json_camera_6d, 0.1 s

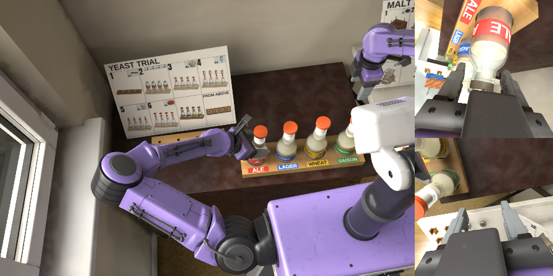R 470 -157 1122, 11 46 88, -7 -88 47, 60. L 166 19 1167, 70 3 71, -44 -77 46, 64. Base. Camera 1193, -11 -46 -88
{"right": {"position": [0.470, -0.157, 1.122], "rotation": [-0.992, 0.115, 0.061, -0.073, -0.881, 0.468], "gripper": 0.060}, "left": {"position": [0.166, 0.019, 1.167], "rotation": [-0.561, 0.637, 0.528, -0.439, -0.770, 0.462], "gripper": 0.064}, "base": [0.000, 0.000, 0.000]}

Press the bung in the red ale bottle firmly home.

{"right": {"position": [0.469, -0.157, 1.122], "rotation": [-0.992, 0.114, 0.060, -0.073, -0.881, 0.467], "gripper": 0.060}, "left": {"position": [0.166, 0.019, 1.167], "rotation": [-0.560, 0.637, 0.529, -0.440, -0.770, 0.462], "gripper": 0.064}, "base": [0.000, 0.000, 0.000]}
